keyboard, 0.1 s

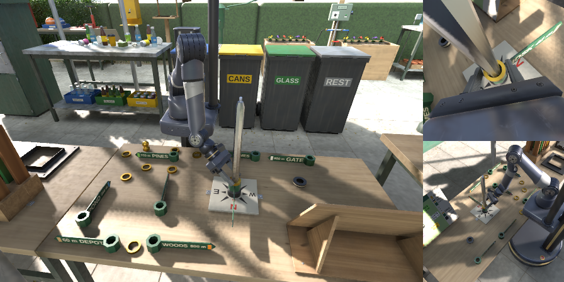R 92 635 712, 66 65 -39, -51 0 -86, 54. Base. Camera 729, 0 54 84, 100 0 0

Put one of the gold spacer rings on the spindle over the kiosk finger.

> z10
